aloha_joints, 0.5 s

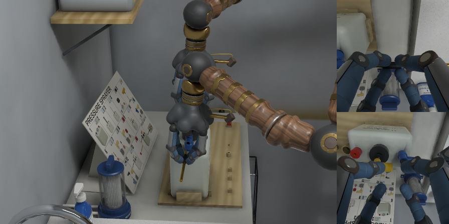R joints -15 74 -88 74 71 -85 15, 562 332 329, 6 3 -100, 28 96 5, 46, tips 0 -32 178, 33 0 179, 0 33 179, -32 0 179. L joints -80 -40 84 119 38 -103 -8, 504 473 234, 11 4 -99, -93 36 -9, 17, tips 0 18 178, 18 0 178, -1 -18 178, -19 -1 178. Torso joints 637. Base. Camera -191 1672 1084, 47 -76 -45, -86 -52 -3
[-1.396, -0.690, 1.462, 2.079, 0.658, -1.789, -0.145, 0.09, 0.000, 0.018, 0.178, 0.018, 0.000, 0.178, -0.001, -0.018, 0.178, -0.019, -0.001, 0.178, -0.254, 1.298, -1.544, 1.284, 1.235, -1.483, 0.258, 0.23, 0.000, -0.032, 0.178, 0.033, 0.000, 0.179, 0.000, 0.033, 0.179, -0.032, 0.000, 0.179, 0.637, 0.000, 0.000, 0.000]

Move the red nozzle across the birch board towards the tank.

[-1.465, -0.667, 1.465, 2.090, 0.643, -1.796, -0.085, 0.01, -0.001, 0.014, 0.176, 0.012, -0.005, 0.175, 0.003, -0.014, 0.176, -0.013, 0.004, 0.175, 0.032, 1.304, -1.655, 1.632, 1.129, -1.462, 0.181, 0.23, 0.000, -0.032, 0.178, 0.033, 0.000, 0.179, 0.000, 0.033, 0.179, -0.032, 0.000, 0.178, 0.636, 0.000, 0.000, 0.000]
